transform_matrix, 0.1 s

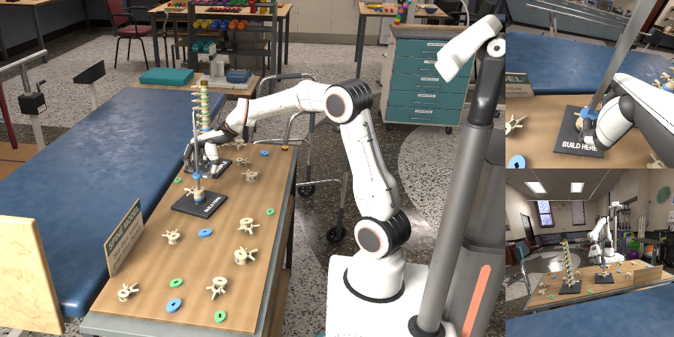R 655 -293 127, 15 31 -94, 89 -46 -1, 16, tips 24 40 155, 25 90 156, 9 64 89, -14 61 79, -31 59 72. Base. Camera 229 1027 903, 15 -87 -48, -98 -17 0
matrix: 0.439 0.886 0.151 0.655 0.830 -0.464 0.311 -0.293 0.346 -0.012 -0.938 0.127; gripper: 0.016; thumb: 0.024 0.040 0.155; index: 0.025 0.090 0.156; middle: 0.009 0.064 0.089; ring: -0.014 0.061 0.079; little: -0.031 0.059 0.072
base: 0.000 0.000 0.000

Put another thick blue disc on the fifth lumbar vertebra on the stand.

matrix: 0.441 0.884 0.155 0.655 0.829 -0.467 0.307 -0.293 0.344 -0.007 -0.939 0.089; gripper: 0.000; thumb: 0.025 0.045 0.153; index: 0.025 0.084 0.154; ring: -0.014 0.062 0.079; little: -0.030 0.059 0.072
